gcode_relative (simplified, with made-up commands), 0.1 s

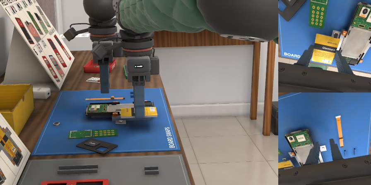R 670 -293 50, 0 0 -100, -17 -99 0, 28. L 616 -127 44, 0 1 -100, -16 -99 0, 57. Camera 798 807 364, -18 -94 -29, -98 20 -2

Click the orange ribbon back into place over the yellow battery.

T1 G91 G1 X-4.9 Y-12.0 Z-3.5
T2 G91 G1 X2.9 Y-19.3 Z2.7 A0.0 B0.0 C0.0 S47.1
